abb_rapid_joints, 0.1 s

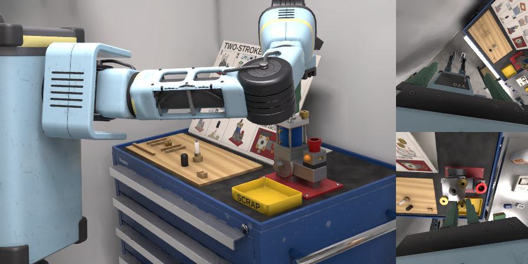R joints 83 90 -54 102 -86 108 -149, 333 -551 190, 1 0 -100, -32 -95 0, 18. L joints 163 -2 -117 58 -25 105 -126, 361 -10 478, 0 0 -100, 0 -100 0, 110. Torso joints 507. Base. Camera -997 -889 558, 88 37 -29, 37 -93 -6
T_ROB_R: MoveAbsJ [82.7,90.1,-53.6,101.9,-85.9,108.1,-148.7], vmax, fine, tool0;
T_ROB_R: g_MoveTo 18.3;
T_ROB_L: MoveAbsJ [162.6,-1.8,-116.6,58.3,-24.9,105.5,-126.3], vmax, fine, tool0;
T_ROB_L: g_MoveTo 110.0;
Set_torso [507.0];
Set_base [0.0,0.0,0.0];

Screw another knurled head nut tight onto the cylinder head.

T_ROB_R: MoveAbsJ [82.4,90.2,-53.8,102.0,-85.9,107.7,-148.7], vmax, fine, tool0;
T_ROB_R: g_MoveTo 8.9;
Set_base [0.1,0.1,0.0];
